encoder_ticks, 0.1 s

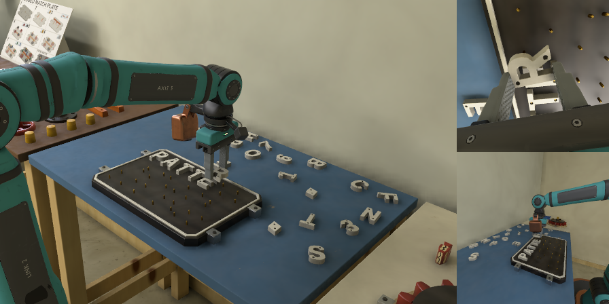R joints 23 -11 115 0 77 -97, 495 -184 65, 0 1 -100, -96 28 0, 47. Camera -517 -557 652, 85 29 -44, 34 -94 4
2312,1917,3354,2054,2921,946,47

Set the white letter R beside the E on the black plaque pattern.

2338,1909,3371,2048,2908,988,37
